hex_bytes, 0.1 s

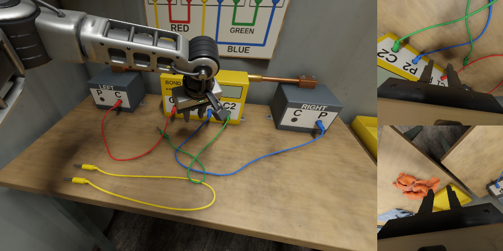R 466 211 42, 26 93 27, -72 0 69, 32. L 14 310 404, -5 92 38, -94 8 -33, 32. Base. Head 18 41. Camera 395, 0 65 76, 100 0 0

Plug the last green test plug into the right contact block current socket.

800800800800800800B677EE8A380478B7EA746B4B800800800800800
